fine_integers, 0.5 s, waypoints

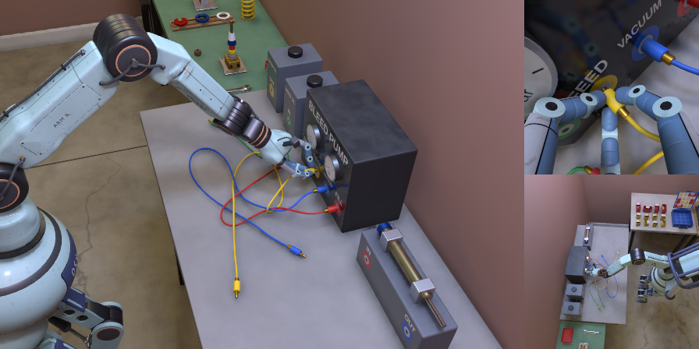R 668 137 912, 74 -14 -66, -66 -35 -67, 12, tips 0 -15 146, 15 4 147, -11 4 146. Base. Camera 364 -894 1931, 13 70 -70, 99 -16 1
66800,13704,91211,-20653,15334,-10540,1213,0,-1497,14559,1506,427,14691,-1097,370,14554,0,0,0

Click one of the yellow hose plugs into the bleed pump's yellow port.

66588,13463,91276,-20780,15620,-10263,2196,0,-1843,14549,2053,713,14653,-1568,739,14570,44,16,3
